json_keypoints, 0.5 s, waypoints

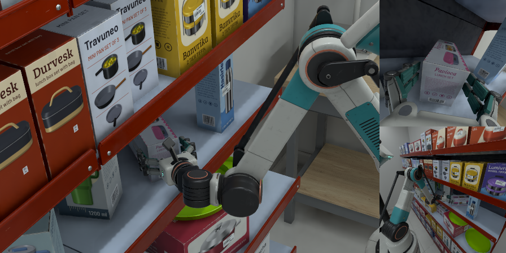R 706 60 82, 80 -56 -21, -57 -82 0, 110. Camera -84 1085 1021, 47 -69 -56, -85 -53 -6
{"arm": {"points": [610.0, 126.7, 107.3, 743.4, 113.0, 82.2, 669.1, 6.3, 82.5]}}

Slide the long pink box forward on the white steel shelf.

{"arm": {"points": [633.2, 110.8, 101.3, 766.6, 97.3, 76.2, 692.6, -9.6, 76.5]}}
